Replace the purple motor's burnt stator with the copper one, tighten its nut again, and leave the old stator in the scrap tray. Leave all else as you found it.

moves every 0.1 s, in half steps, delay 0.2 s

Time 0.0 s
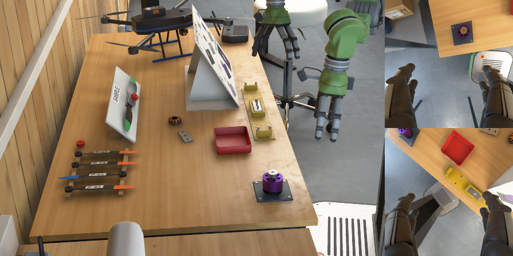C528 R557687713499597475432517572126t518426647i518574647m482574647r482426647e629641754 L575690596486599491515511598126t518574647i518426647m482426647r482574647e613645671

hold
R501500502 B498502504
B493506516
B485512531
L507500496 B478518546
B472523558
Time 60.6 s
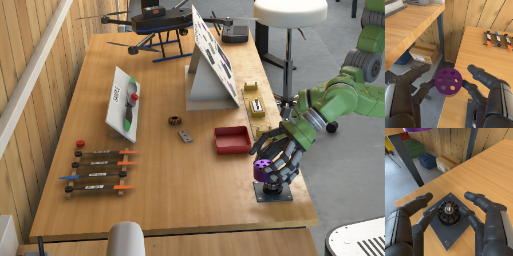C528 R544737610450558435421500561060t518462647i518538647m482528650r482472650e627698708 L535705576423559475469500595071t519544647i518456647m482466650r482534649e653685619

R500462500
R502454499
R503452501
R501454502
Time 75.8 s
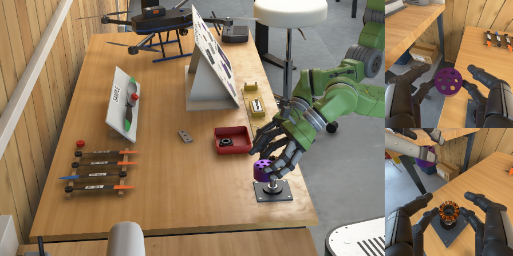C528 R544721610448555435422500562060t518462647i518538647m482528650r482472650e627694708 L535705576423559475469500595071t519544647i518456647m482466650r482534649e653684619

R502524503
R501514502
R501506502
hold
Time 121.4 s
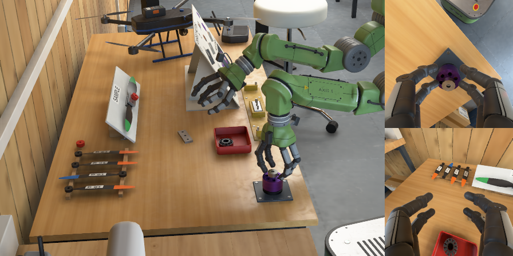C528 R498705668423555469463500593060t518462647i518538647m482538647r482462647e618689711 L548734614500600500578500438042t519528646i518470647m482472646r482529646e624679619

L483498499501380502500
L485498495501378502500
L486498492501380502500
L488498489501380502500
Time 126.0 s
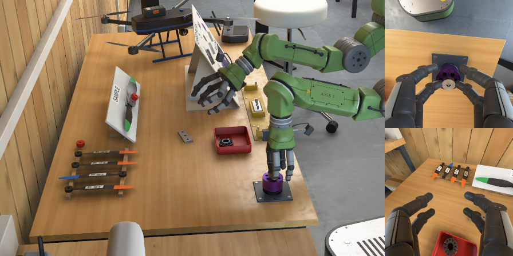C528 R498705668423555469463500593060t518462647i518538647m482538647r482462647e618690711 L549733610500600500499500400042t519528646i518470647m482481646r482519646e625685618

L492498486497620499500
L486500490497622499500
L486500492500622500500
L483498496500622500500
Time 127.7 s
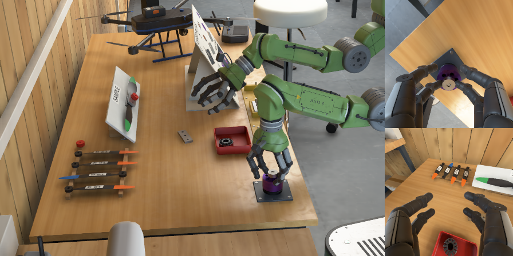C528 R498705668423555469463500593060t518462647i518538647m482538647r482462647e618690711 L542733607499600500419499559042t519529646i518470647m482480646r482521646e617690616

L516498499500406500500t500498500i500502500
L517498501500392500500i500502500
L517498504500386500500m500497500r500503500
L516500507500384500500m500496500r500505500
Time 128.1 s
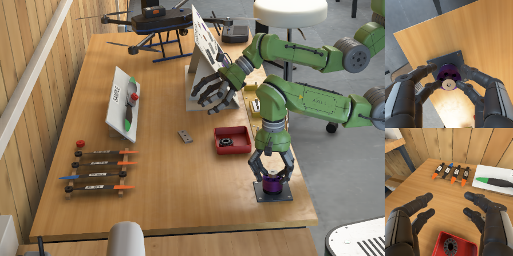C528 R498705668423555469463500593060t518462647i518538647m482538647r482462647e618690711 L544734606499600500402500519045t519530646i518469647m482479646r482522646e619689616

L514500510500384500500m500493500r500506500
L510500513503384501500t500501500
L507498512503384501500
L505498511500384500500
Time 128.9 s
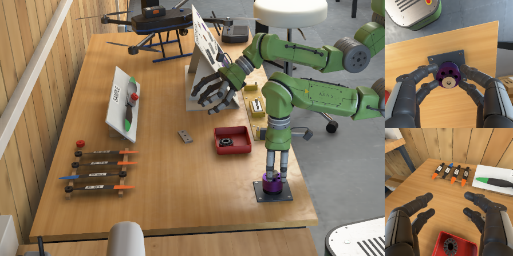C528 R498705668423555469463500593060t518462647i518538647m482538647r482462647e618690711 L548734610499600500493499400042t519529646i518471647m482472646r482528646e624683618

L494498506501384502500
L495498503503386501500
L494498501501384502500
L494498499501384502500
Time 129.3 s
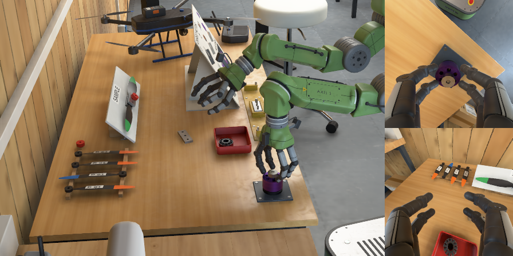C528 R498705668423555469463500593060t518462647i518538647m482538647r482462647e618689711 L546734612500600499570500429042t519529646i518471647m482471646r482528646e623680619

L496498498501386502500
L498498497500384500500
L498500497500384500500
L500498496501384502500
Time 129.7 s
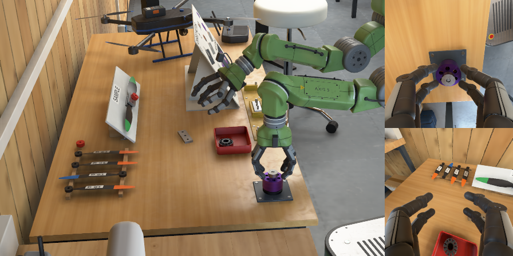C528 R498705668423555469463500593060t518462647i518538647m482538647r482462647e618689711 L545734612499600500600501505042t519529646i518471647m482471646r482528646e622675619

L502498496501384502500e501492497
L502500496501386502500
L503500498500398500500
L504498500500414500500
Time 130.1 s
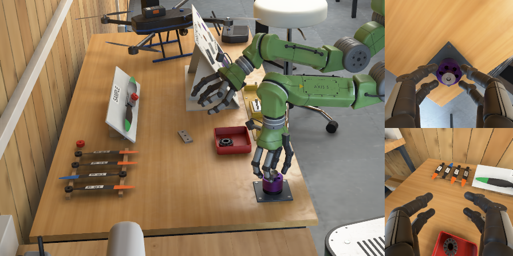C528 R498705668423555469463500593060t518462647i518538647m482538647r482462647e618689711 L544734611500600500561500579042t519529646i518471647m482471646r482528646e622672618

L504498500500448500500
hold
hold
hold
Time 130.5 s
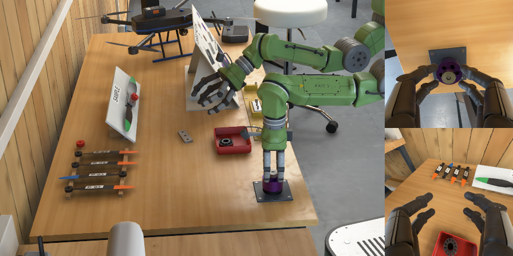C528 R498705668423555469463500593060t518462647i518538647m482538647r482462647e618689711 L545734610500600500505500600042t519529646i518471647m482471646r482528646e622669618

Lt500496501i500505500m500504501r500496501
hold
Lt500495500i500505500m500504500r500495500
L501498502500502500500t500494500i500505500m500506500r500494500
Lt500494500i500505500m500506500r500499500
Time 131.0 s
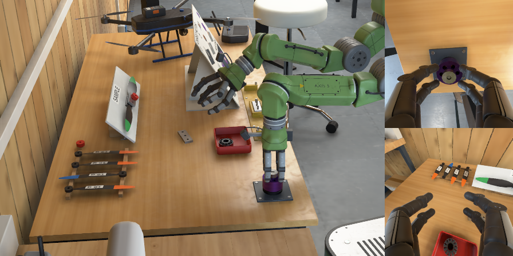C528 R498705668423555469463500593060t518462647i518538647m482538647r482462647e618689711 L545734610500600500504500600036t519526647i518474647m482474647r482526647e622669618

L502500499500502500500t500494500i500505500m500505500
Lt500494500i500505500m500506500
L503498501501502502500t500494500i500505500m500506500
Lt500494500i500505500m500505500
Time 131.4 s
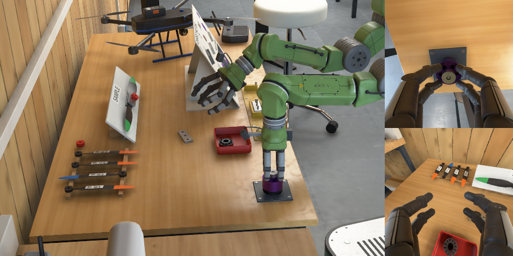C528 R498705668423555469463500593060t518462647i518538647m482538647r482462647e618689711 L545734610500600500506500600024t519519647i518480647m482480647r482523647e622669618

L503500501500502500500t500494500i500505500m500506500
Lt500494500i500505500m500506500
Lt500494500i500505500m500506500
Lt500494500i500505500m500506500
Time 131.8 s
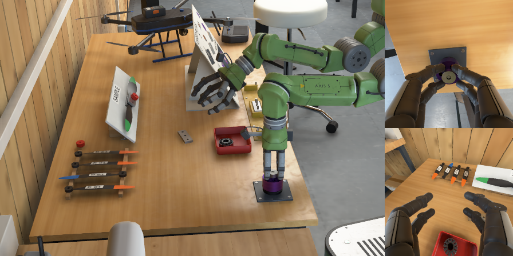C528 R498705668423555469463500593060t518462647i518538647m482538647r482462647e618689711 L545734610499600500507500600010t519512647i518485647m482486647r482524647e622669618

L502500499500506500500i500506500m500506500
L502500499500532500500i500506500
L502502499500562500500t500495498i500505498m500505498r500494499
L503502501500588500500t499488495i500515493m500514493r500484495
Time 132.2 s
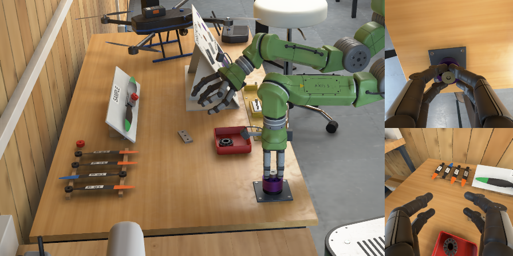C528 R498705668423555469463500593060t518462647i518538647m482538647r482462647e618689711 L545734611500600500509500600000t519506648i518491647m482493647r482524647e622669618

L501502502500606500500t499482490i500523486m500522487r500475490
L501500502500614500500t499481489i500527484m500522486r500477489
L504500502500616500500m500520488r500482492
L504498502500616500500t499482490m500519488
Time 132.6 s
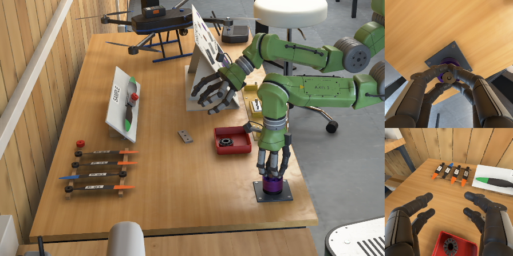C528 R498705668423555469463500593060t518462647i518538647m482538647r482462647e618689711 L545734610500600500563500578000t519503647i518492647m482501644r482513644e622672618

Re497498499 L503500501500616500500e496524500
L503500501498616501500t499484490
L503498501498616501500t499482490
L503500501499616498500t499484490
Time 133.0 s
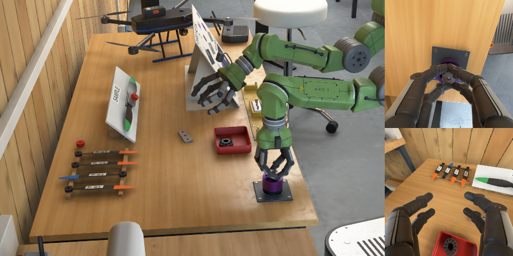C528 R498705668423555469463500593060t518462647i518538647m482538647r482462647e618689711 L545734610500600500600500504000t519502646i518492646m482503643r482511643e622675618

L503500501499616498500
L503500501500616500500
L503498501498616501500
L503498501498616501500
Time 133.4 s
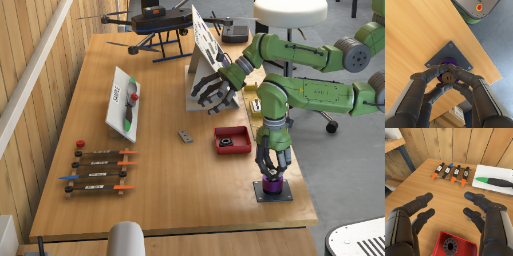C528 R498705668423555469463500593060t518462647i518538647m482538647r482462647e618689711 L545734611500600500569500428000t519502646i518492646m482503643r482512644e621679618

L503500501500616500500
L503500501500614500500
L503498501498614501500t499485492i500524487m500515491r500483493
L502498499498616501500t499484490i500527485m500517489r500481491
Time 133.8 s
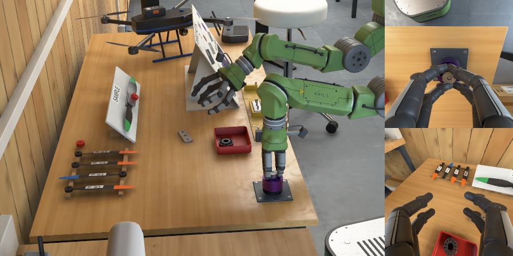C528 R498705668423555469463500593060t518462647i518538647m482538647r482462647e618689711 L545734611500600501492501400000t519502646i518492646m482503643r482513644e621682618

L502500499498614501500t499484491
L504500500500604500500
L504498500500588500500t499485492m500516490
L502500499500552500500
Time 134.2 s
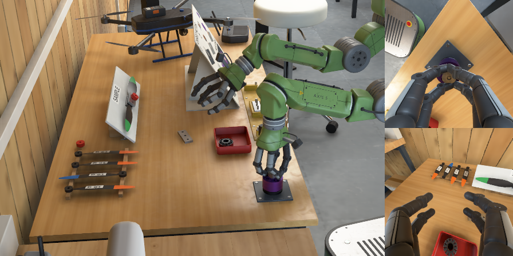C528 R498705668423555469463500593060t518462647i518538647m482538647r482462647e618689711 L545734611500600500421500439000t520500644i518493646m482504643r482514645e620685618

Le500512500
L502500499500504500500
hold
hold
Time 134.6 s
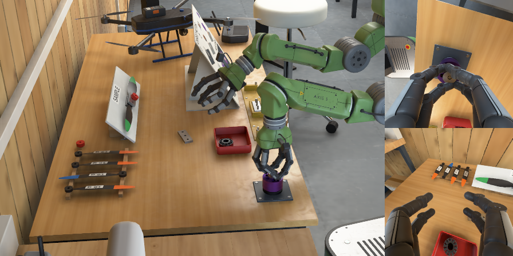C528 R498705668423555469463500593060t518462647i518538647m482538647r482462647e618689711 L545734611500600500403500476000t521498644i518491647m482505642r482515645e620687618

Lt498501498i500509495m500494502r500503501
Lt498507499i500496499m500496500r500509502
Lt498507500i500496499m500495500
Lt496508500i500496499m500495500r500508501
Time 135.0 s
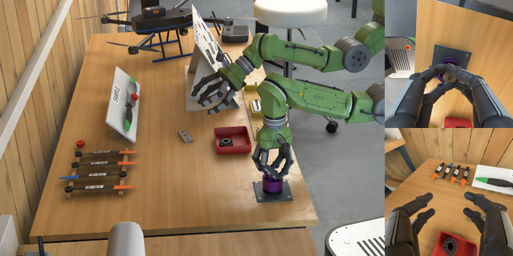C528 R498705668423555469463500593060t518462647i518538647m482538647r482462647e618689711 L545734611500600500403500477000t521499644i518489647m482505642r482517645e620687618

Lt496510502i500495500m500495500r500508501
Lt496512503i500494500m500494502r500508500
Lt495515505i500494500m500491505r500507500
L498500501t495519507i500493500r500507499
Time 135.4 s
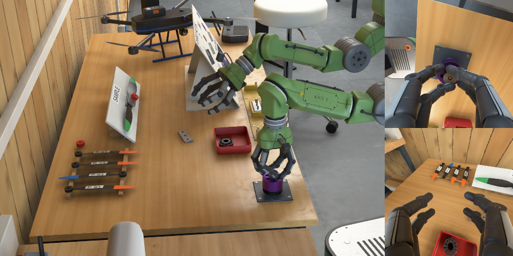C528 R498705668423555469463500593060t518462647i518538647m482538647r482462647e618689711 L545734610500600500403500477002t519502640i518484646m482506638r482527647e620687618

Lt495519508i500493501m500491505r500507500
hold
hold
hold
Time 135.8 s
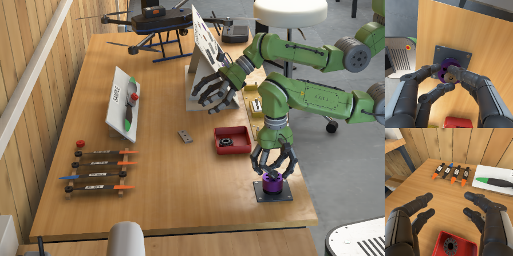C528 R499705668423555469463500593060t518462647i518538647m482538647r482462647e618689711 L546734610500600500403500477013t518505642i518476647m482506638r482535647e620687618

L496500500t500508503i500497500m500496503
L497496502t500501500i500501500m500501500r500499500
L497490502i500500499m500499500r500501500
L498486501t499503501i500499500m500498500
L501484502t500504501i500498500m500497500r500503500
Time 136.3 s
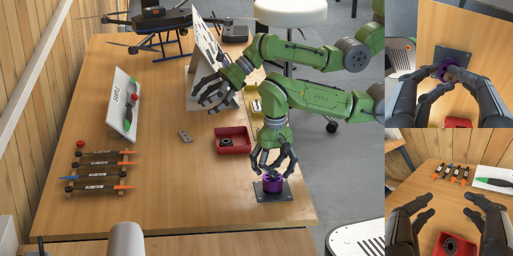C528 R498705668423555469463500593060t518462647i518538647m482538647r482462647e618689711 L545733610500600500403500477014t519504641i518474647m482505639r482537647e620687618

L503488501t500504500i500497500m500497500r500503500
L501492502t500516503i500493500m500481505r500508500
Lt500523504i500488500m500468507r500513500
Lt500526504i500484500m500464507r500517500
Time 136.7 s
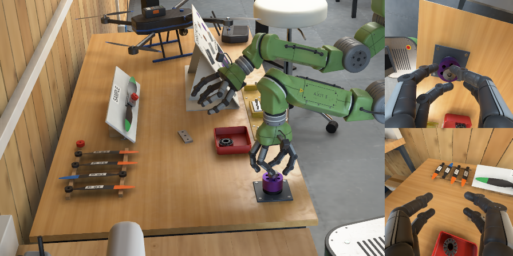C528 R498705668423555469463500593060t518462647i518538647m482538647r482462647e618689711 L545731611500600500403500477021t518509642i518472647m482502639r482539647e620686618

L502498499t500521502i500486500m500471504r500515500
Li500492499m500482501r500508499
Lt500506500i500498500r500501500
Lt500486500i500511500m500509500r500489501
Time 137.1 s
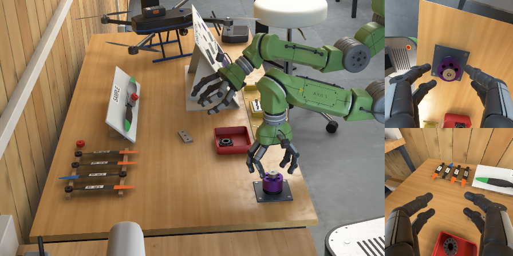C528 R498705668423555469463500593060t518462647i518538647m482538647r482462647e618689711 L545731610500600500403500477067t518539647i518456647m482464647r482557647e620686618

Lt500486500i500510500m500509500
Lt500486500i500510500m500509500r500489501
Li500509500m500508500r500489501
Li500508500m500508500r500489500
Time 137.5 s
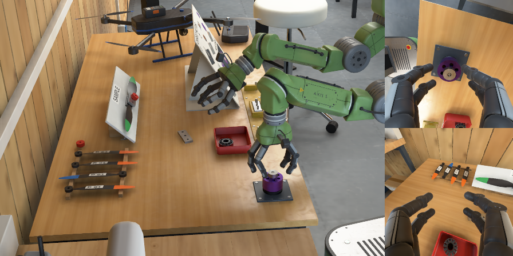C528 R498705668423555469463500593060t518462647i518538647m482538647r482462647e618689711 L545731610500600500403500477050t518529647i518463647m482467647r482549648e620686618

Li500508500r500489500
Li500506499r500489499
Lr500489499
Lr500490499
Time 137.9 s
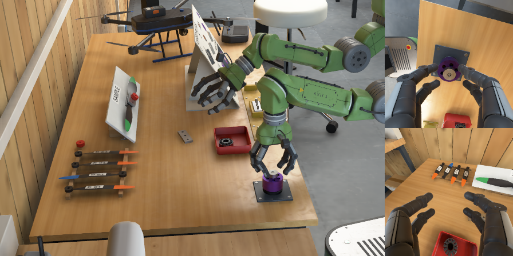C528 R498705668423555469463500593060t518462647i518538647m482538647r482462647e618689711 L545731610500600500403500477036t518525647i518472647m482475647r482537648e620686618

Li500501500r500493499
hold
hold
Re500486500 L501504502t500494500i500504501m500506500r500495500e503494501
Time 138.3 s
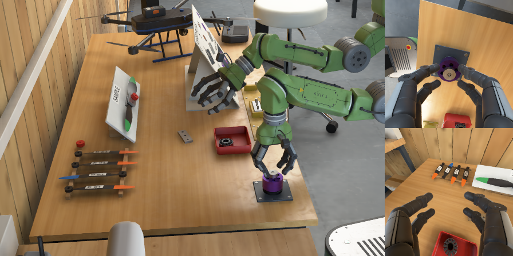C528 R498705668423555469463500593060t518462647i518538647m482538647r482462647e618689711 L545731610500600500403500477034t518525647i518475646m482476647r482526647e620686618

L501512502i500504500r500495500
L500514500i500505500r500495500
L502514499499498503500t500496499i500505499m500505499r500495499
L500506500t500499500i500503500m500501500r500498500
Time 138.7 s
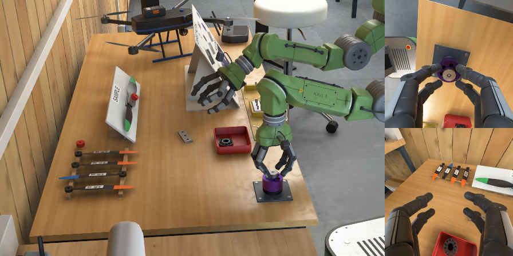C528 R498705668423555469463500593060t518462647i518538647m482538647r482462647e618687711 L545732611500600500403500477025t518520647i518478647m482480647r482521647e620685618

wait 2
L503498501
Lt500496500i500503500m500503500r500497500
Lt500494500i500505500m500505500r500495500
Lt500494500i500505500m500506500r500495500
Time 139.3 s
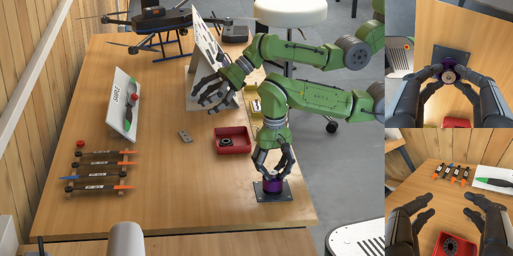C528 R498705668423555469463500593060t518462647i518538647m482538647r482462647e618688711 L545734611499600500403499476021t518518647i518481647m482482647r482519647e621686618

Lt500494500i500505500m500506500r500495500
Lt500494500i500505500m500506500r500495500
Lt500496500i500505500m500506500r500495500
Lt500500499i500505500m500506500r500495500
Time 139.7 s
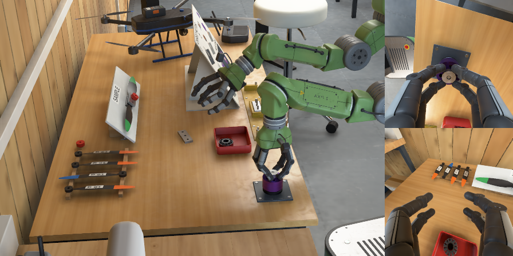C528 R498705668423555469463500593060t518462647i518538647m482538647r482462647e618688711 L545734611499600500403499476009t518511647i518487647m482488647r482514647e621686618

Li500501500m500501500r500495500
Lt500497499i500502499m500503499r500499499
Lt500489496i500511495m500511495r500490495
Lt500483493i500521490m500521489r500482490
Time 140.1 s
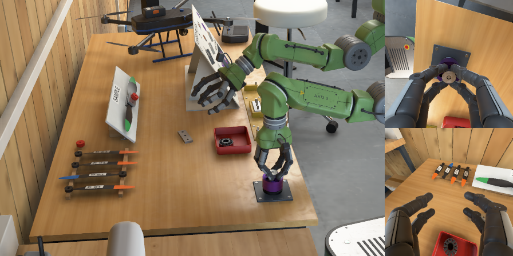C528 R498705668423555469463500593060t518462647i518538647m482538647r482462647e618688711 L545734611499600500403499476005t518511647i518490647m482492648r482509647e621686618

Lt500480490i500527485m500525485r500475486
L503498501500506500500t500485492i500522488m500522487r500478488
L501498502502540499500t499485492i500524486m500524486r500476487
L500498500501574497500
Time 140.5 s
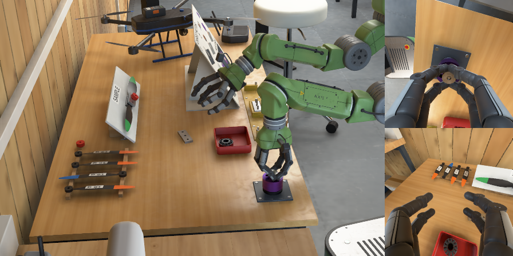C528 R498705668423555469463500593060t518462647i518538647m482538647r482462647e618688711 L545734611499600500403499476000t519504645i518493646m482496646r482507646e621686618

L500498500500592500500i500525486
L501498502500590500500
L501498502500556500500
L501498502500522500500t499488493r500476486
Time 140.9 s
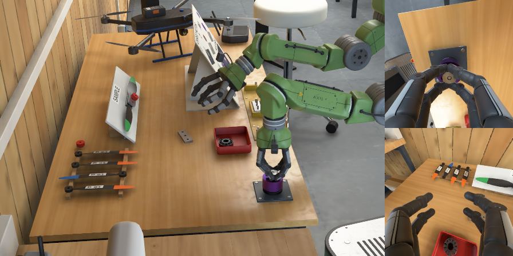C528 R498705668423555469463500593060t518462647i518538647m482538647r482462647e618688711 L545734611500600500402500520000t519503645i518493646m482498645r482504645e620687618

hold
hold
L503500501501524502500
L503500501501546502500
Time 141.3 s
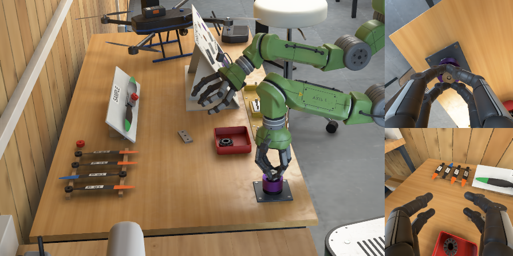C528 R498705668423555469463500593060t518462647i518538647m482538647r482462647e618688711 L545734610501600500410501544000t519500644i518493646m482499644r482507646e619688618

L503500501500536500500i500526485
hold
hold
Lt498508502i500508496m500499499r500493496
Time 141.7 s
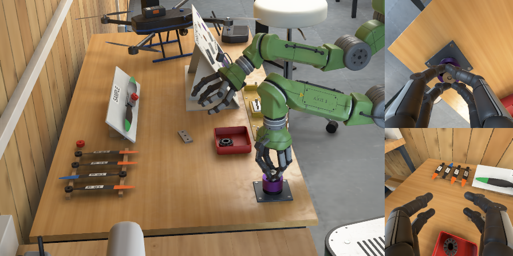C528 R498705668423555469463500593060t518462647i518538647m482538647r482462647e618688711 L545734610500600500421500562000t520499643i518491647m482500644r482508647e620689618

Lt498509501i500496500m500496500r500504500
Lt498509501i500496499m500496499r500504499
Lt497510501i500495499m500495500r500505499
Lt496511501i500495499m500494500r500504499
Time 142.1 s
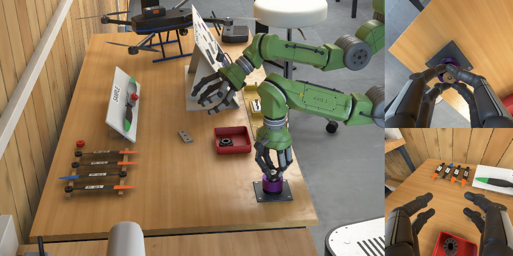C528 R498705668423555469463500593060t518462647i518538647m482538647r482462647e618688711 L545734610500600500422500562000t520503643i518490647m482498644r482510647e620689618

Lt496513503i500496499m500493501r500504499
Lt497515504i500494500m500492503r500506500
Lt500516503i500492501m500490504r500507501
Lt502514501i500491501m500490503r500508501
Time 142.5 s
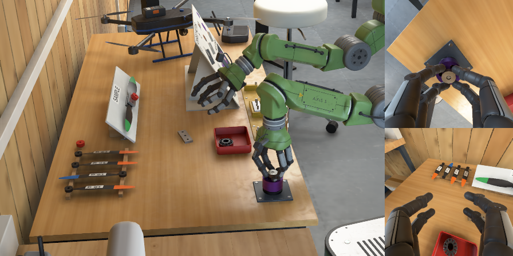C528 R498705668423555469463500593060t518462647i518538647m482538647r482462647e618688711 L545734611501600500422500563014t516515644i518485645m482494643r482515645e619689618

Lt504512500i500491501r500508501
Lt503511500i500492501m500493501r500508501
Lt501506500i500492501m500494500r500509501
Lt500496500i500496500m500485500r500506500
